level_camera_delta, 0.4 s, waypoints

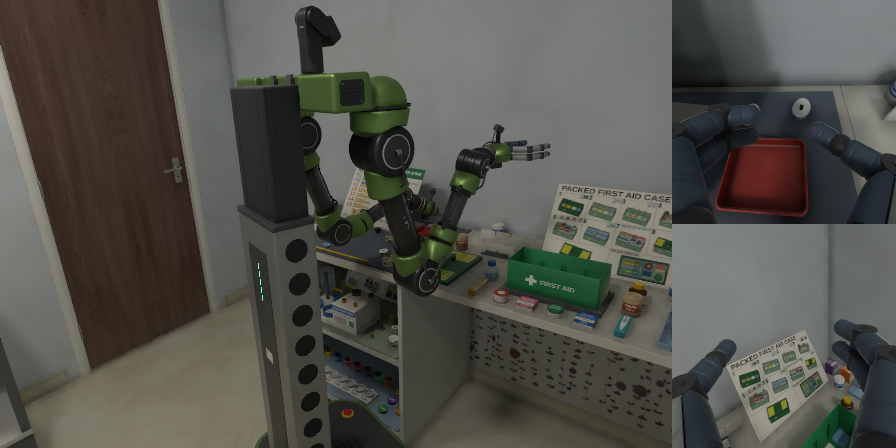R 573 247 1347, 98 -7 16, 16 4 -99, 97, tips 0 -58 145, 12 56 146, -12 56 146. L 404 603 1847, 53 46 71, 75 15 -65, 42, tips 0 30 129, 12 -29 131, -12 -30 131. Base. Camera 1507, -2 32 95, 100 6 0

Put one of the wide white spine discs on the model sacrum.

R500500500500500500501t500501499i500500501m500500501 L560531532503514506501t500500500i500501501m500501501 B500500499
